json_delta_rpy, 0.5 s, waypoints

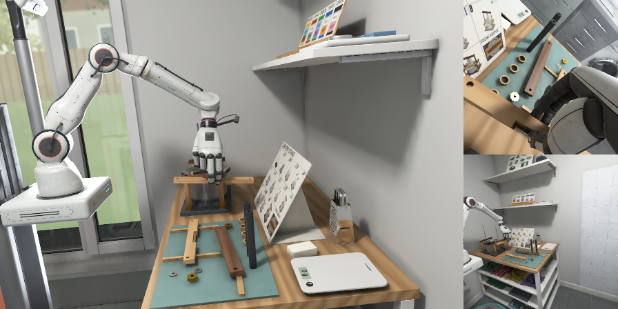R 618 54 180, -10 16 -98, 0 -99 -16, 16, tips 21 48 175, 33 85 178, 8 85 177, -15 61 79, -31 59 72. Base. Camera 656 -1246 554, 3 98 -21, 100 -5 -8

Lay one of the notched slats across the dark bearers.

{"arm": {"position": {"x": 28.7, "y": 55.4, "z": 23.7}, "rotation": {"roll": 1.1, "pitch": -1.3, "yaw": 20.9}, "grip": 0.01, "thumb": {"thumb_x": 3.2, "thumb_y": 28.6, "thumb_z": -10.3}, "index": {"index_x": -2.7, "index_y": -17.1, "index_z": -6.1}, "middle": {"middle_x": -0.7, "middle_y": -15.2, "middle_z": -7.0}, "ring": {"ring_x": 0.4, "ring_y": -0.2, "ring_z": -0.1}, "little": {"little_x": 0.9, "little_y": -0.6, "little_z": -0.1}}, "base": {"forward": 0.0, "left": 0.1, "turn_left": 0.0}}
